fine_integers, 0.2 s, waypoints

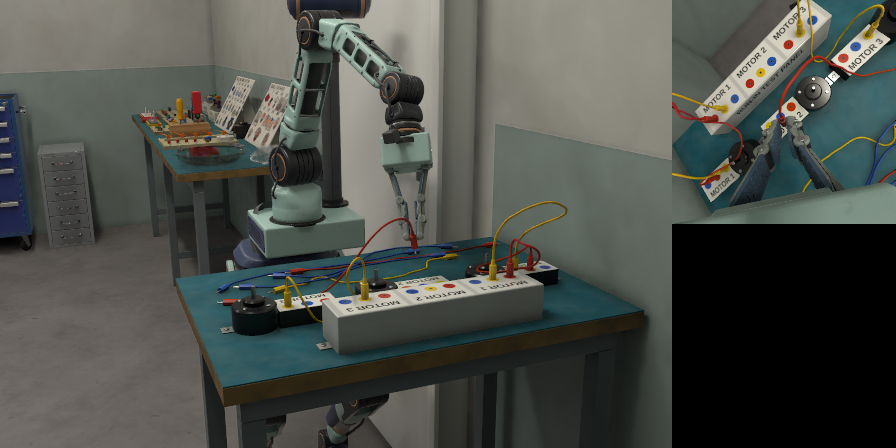R 601 75 956, 41 -9 -91, -45 -89 -11, 11. Base. Camera 1827 -480 1333, -92 30 -26, 32 95 -2
60148,7484,95609,-29718,7413,-6687,1101,0,0,0

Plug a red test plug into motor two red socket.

61529,6040,93870,-30155,6189,-8804,21,-1,-18,0
